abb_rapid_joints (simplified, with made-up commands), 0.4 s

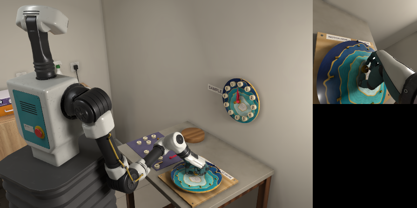R joints 6 8 88 -25 -77 64, 437 -370 836, -1 0 -100, 47 -88 -1, 19, tips 17 23 107, 17 70 108, 7 44 72, -10 40 63, -21 40 56. Torso joints 440. Base. Camera -628 -845 1729, 77 49 -41, 53 -85 -4
MoveAbsJ [6.1,7.8,87.8,-25.1,-77.0,64.1], v10, fine, tool0;
g_MoveTo 18.7;
Set_thumb [17.1,23.2,106.8];
Set_index [17.0,70.2,107.9];
Set_middle [6.6,43.7,71.8];
Set_ring [-9.7,40.5,62.8];
Set_little [-21.4,39.6,55.8];
Set_torso [439.5];
Set_base [0.0,0.0,0.0];

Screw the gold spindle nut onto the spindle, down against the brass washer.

MoveAbsJ [-2.3,22.1,97.7,12.2,-59.3,16.8], v400, fine, tool0;
g_MoveTo 17.3;
Set_thumb [17.1,23.7,106.9];
Set_index [17.0,69.7,107.7];
Set_middle [6.6,43.6,73.4];
Set_ring [-9.7,40.8,66.0];
Set_little [-20.5,38.7,58.6];
Set_base [0.2,0.0,0.0];
